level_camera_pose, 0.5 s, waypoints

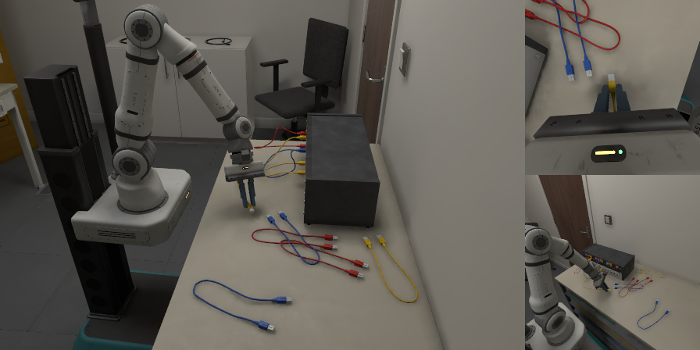R -49 707 1031, 14 88 -45, -96 0 -29, 13. Base. Camera 745, -1 51 86, 100 1 0
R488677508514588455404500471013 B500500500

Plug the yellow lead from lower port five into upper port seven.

R502661529535589472439500421000
